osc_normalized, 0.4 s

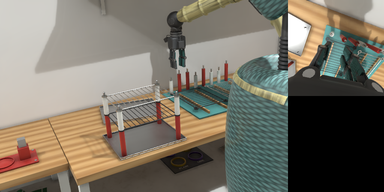R 845 -293 183, -1 -1 -100, -17 -99 1, 39. Base. Camera -422 780 651, 78 -52 -36, -58 -81 -8

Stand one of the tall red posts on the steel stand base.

[0.148, -0.177, -0.057, 0.004, -0.005, -0.042, 0.31, 0.000, 0.000, 0.000]
